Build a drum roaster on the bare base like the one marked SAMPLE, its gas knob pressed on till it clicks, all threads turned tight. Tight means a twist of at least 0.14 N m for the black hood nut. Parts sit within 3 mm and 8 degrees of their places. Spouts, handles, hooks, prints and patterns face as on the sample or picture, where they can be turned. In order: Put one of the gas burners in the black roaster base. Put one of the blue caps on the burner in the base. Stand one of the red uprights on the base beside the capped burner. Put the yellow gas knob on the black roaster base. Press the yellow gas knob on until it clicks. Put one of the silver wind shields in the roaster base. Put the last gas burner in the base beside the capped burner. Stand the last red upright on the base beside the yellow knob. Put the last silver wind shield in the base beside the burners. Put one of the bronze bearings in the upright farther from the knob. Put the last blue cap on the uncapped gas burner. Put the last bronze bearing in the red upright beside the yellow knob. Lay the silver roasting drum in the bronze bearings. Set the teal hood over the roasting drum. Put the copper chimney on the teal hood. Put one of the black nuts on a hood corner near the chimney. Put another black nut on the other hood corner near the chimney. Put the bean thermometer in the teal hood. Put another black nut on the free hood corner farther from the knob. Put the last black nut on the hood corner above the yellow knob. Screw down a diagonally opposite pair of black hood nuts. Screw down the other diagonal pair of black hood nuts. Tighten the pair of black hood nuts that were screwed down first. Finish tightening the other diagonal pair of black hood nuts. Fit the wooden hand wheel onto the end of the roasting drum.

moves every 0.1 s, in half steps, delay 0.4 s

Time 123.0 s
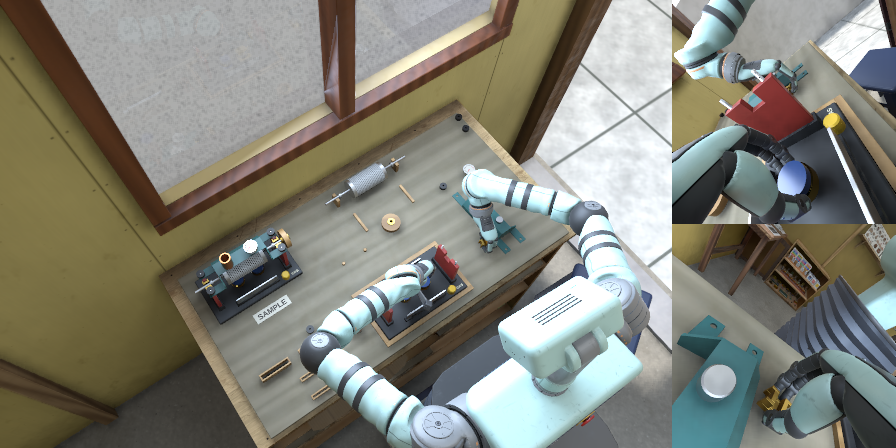C564 R597894427500600500529500404016t513526605i520554605m505554605e648833414 L550886395503600499442501418033t513484604i521438605m505439605e484820328

hold
R499490497i500495499 L499492497m500499500
R499476497500502500500t501509498m499495499 L499480497
R499464497498506499500 L499466497
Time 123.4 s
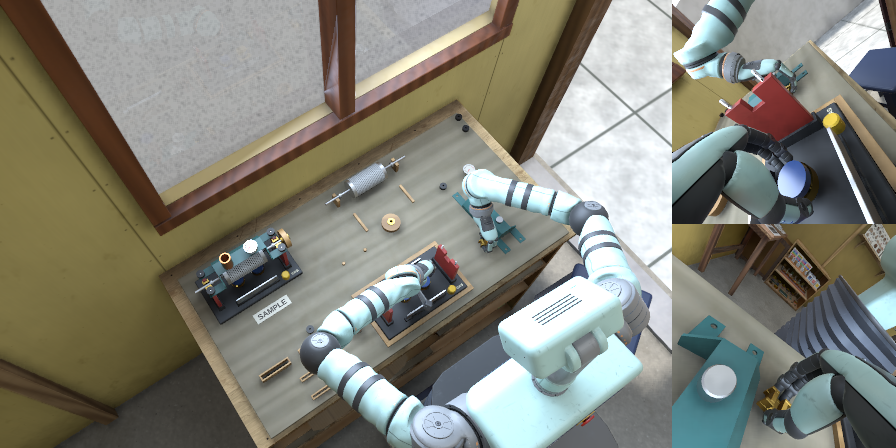C564 R597894427500600500529500404014t513527604i520553605m506553605e648833414 L550886395503600498442501418042t513488604i521434605m505434605e484820328

R499456497497516498500t501508498 L499448497
R498450496497524498500 L492434493e487446502
R494446494496530495500t501510497i499495499m500495498 L481422484e478436490
R492448493494534494500 L465420473e469440470
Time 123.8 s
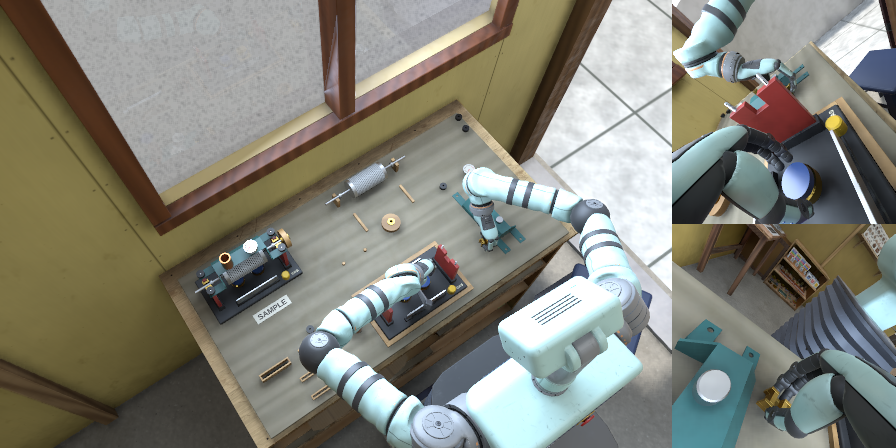C564 R597891427500600500528500404011t513529604i520553605m505553605e649832414 L550883395503600498442501418043t513489604i521433605m505433605e484819328

R487448490494536494500 L446432462500500500500
R483450485494536494500 L431448451
R480454483496536495500 L423464446499500502500
R474456480497536494500 L419476444
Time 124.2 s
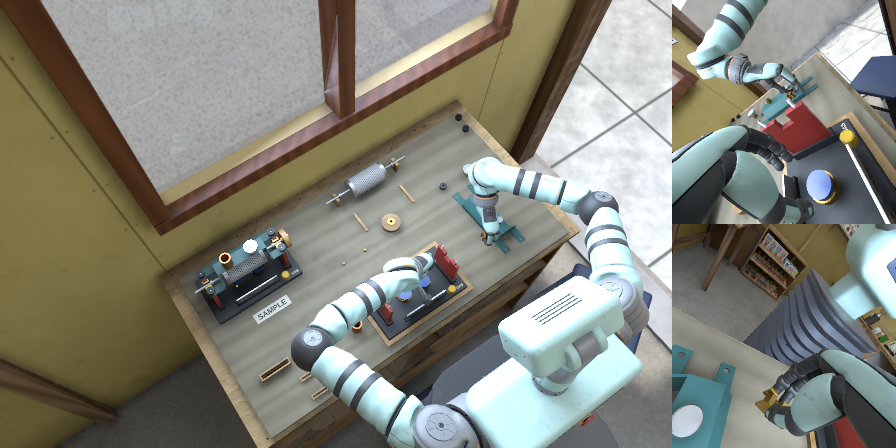C564 R597881426502600496509496400008t513531604i520552605m505552605e652826417 L547869393503600499442501418043t513489604i521433605m505433605e480808327

R471460478495536493500 L418486443
R466464478495538493500 L416492442500500500500
R465468477495538493500 L416496442
R464470474498536492500 L418500443501500503500
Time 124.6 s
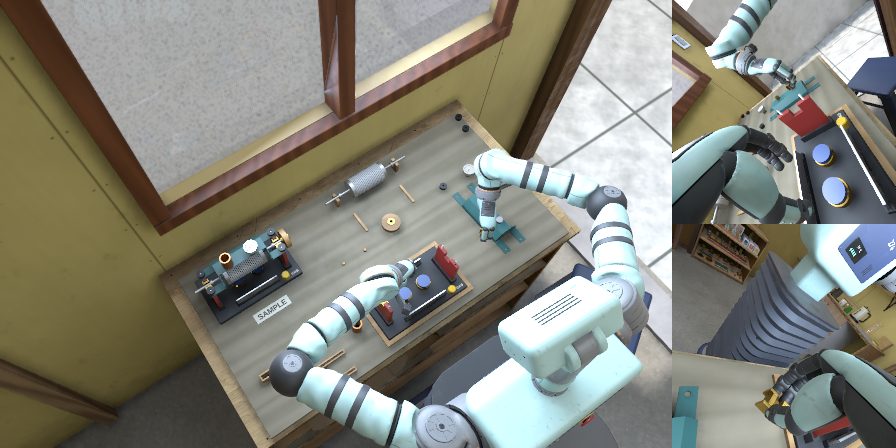C564 R593871424505600492481493402008t513531604i520551605m505551605e655821418 L532859383502600499443501418043t513489604i521433605m505433605e471798313

R463474472498536492500 L417502444
R463478472498536492500 L418504443
R462480473498534492500 L419506444
R461482472498534492500 L420510446499500502500
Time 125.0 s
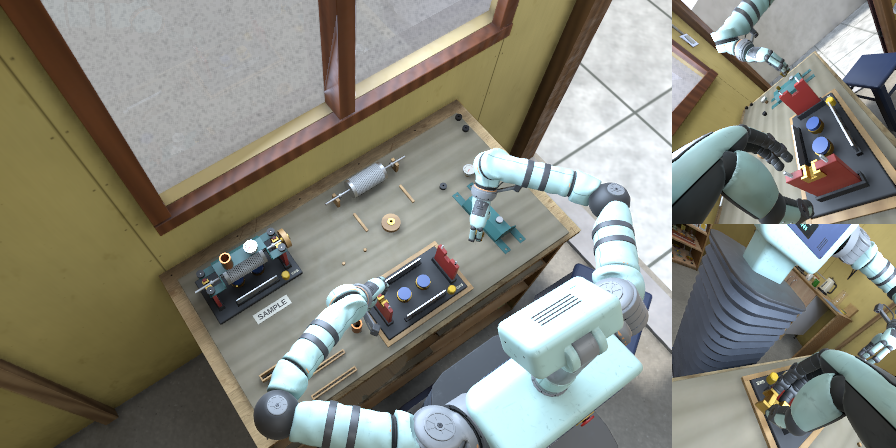C564 R585864419508599487454492412008t513531604i520551605m505551605e656818418 L513857370502600500443501418043t513489604i521433605m505433605e465794293

R461484472498536492500 L422514448
R461488472498532492500 L430518450
R460496470499522495500 L444522461
R466508475499512497500 L462526473
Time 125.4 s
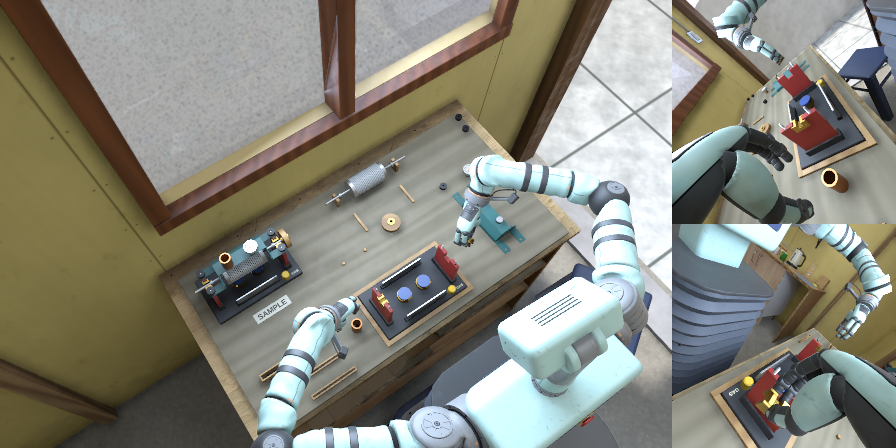C564 R576859413512598483431496427008t513531604i520551605m505551605e655816419 L495859358501600500443501418043t513489604i521433605m505433605e465792274

R483518485499506497500 L480524486
R496518495500502500500 L494516494
R503510499 L501508498
R504502500
